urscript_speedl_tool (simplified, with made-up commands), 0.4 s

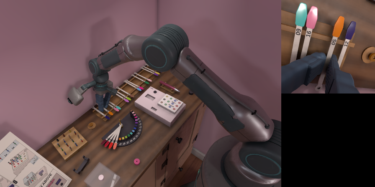R -243 743 607, -15 97 -17, -63 -23 -75, 7. Camera 768, -4 73 69, 100 6 0

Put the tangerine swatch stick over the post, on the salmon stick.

speedl(in_tool([0.099, 0.054, -0.176, -0.02, -0.13, 0.43]), a=5)
rq_move(243)
